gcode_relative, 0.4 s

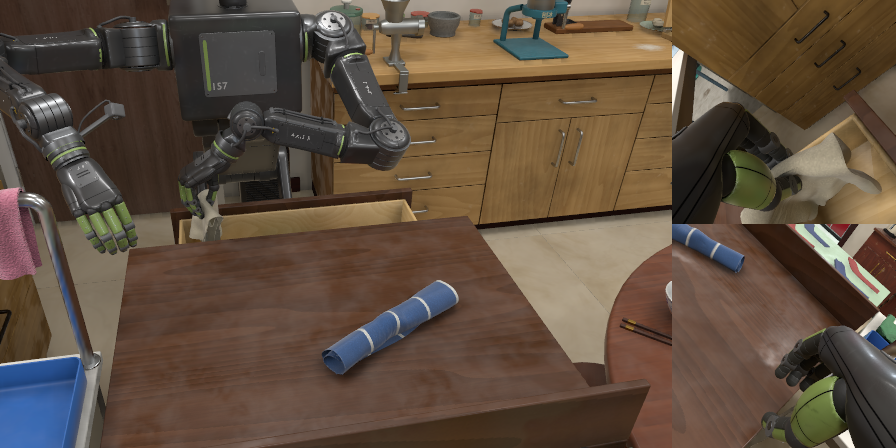R 543 -236 926, 0 18 -98, 90 43 8, 36, tips 15 21 124, 21 72 125, 4 72 126, -13 73 122, -27 75 109. L 303 -113 821, 6 -2 -100, 1 100 -2, 1, tips 15 -34 125, 21 -51 126, 4 -49 126, -13 -47 122, -28 -49 109. Base. Camera 1435 -62 1496, -82 18 -54, 20 98 1

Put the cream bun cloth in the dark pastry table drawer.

T1 G91 G1 X0.0 Y0.0 Z0.0 A0.0 B0.0 C0.0 S36.2
T2 G91 G1 X-0.1 Y-6.8 Z-22.4 A-1.1 B0.1 C-0.3 S0.3
